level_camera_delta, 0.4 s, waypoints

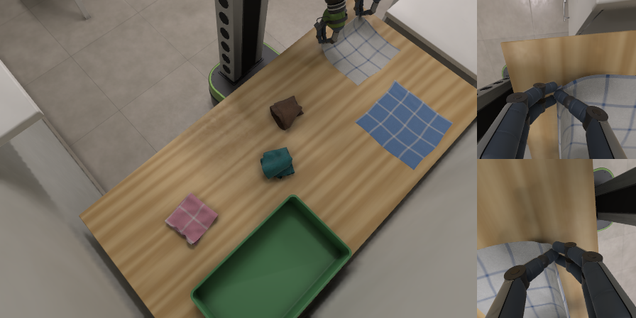R 340 920 821, -5 100 7, -57 -9 82, 0, tips 0 -6 144, 12 3 146, -12 3 147. L 509 920 962, -4 100 7, 55 8 -83, 0, tips 0 5 145, 12 -7 147, -12 -6 147. Base. Camera 1750, 1 94 33, 100 -1 0

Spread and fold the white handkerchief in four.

R502482497502500501500t500523486i500480489m500479489 L502482496502501501501t500475485i500521489m500522488 B500500500
